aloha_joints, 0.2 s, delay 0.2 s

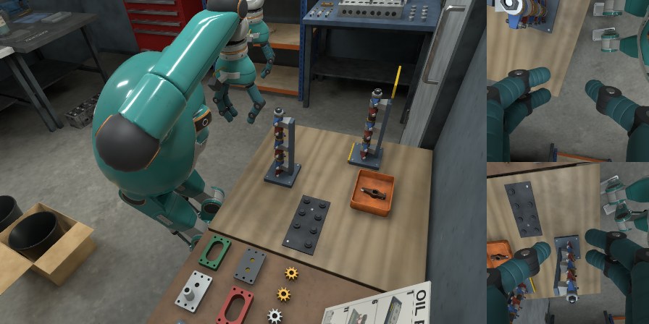R joints 156 93 -87 118 -47 109 88, 328 -255 378, 0 0 -100, -91 41 0, 33, tips 0 -26 145, 12 25 147, -12 25 147. L joints 141 48 -66 105 -54 101 -91, 342 11 353, -1 -1 -100, -100 9 1, 33, tips 0 26 145, 12 -25 146, -12 -24 146. Torso joints 405. Base. Camera 431 -844 780, -14 72 -68, 99 9 -10
[2.457, 0.845, -1.150, 1.828, -0.937, 1.769, -1.581, 0.26, 0.000, 0.026, 0.145, 0.012, -0.025, 0.146, -0.012, -0.024, 0.146, 2.730, 1.619, -1.512, 2.059, -0.812, 1.900, 1.535, 0.26, 0.000, -0.026, 0.145, 0.012, 0.025, 0.147, -0.012, 0.025, 0.147, 0.405, 0.000, 0.000, 0.000]

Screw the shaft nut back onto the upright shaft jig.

done
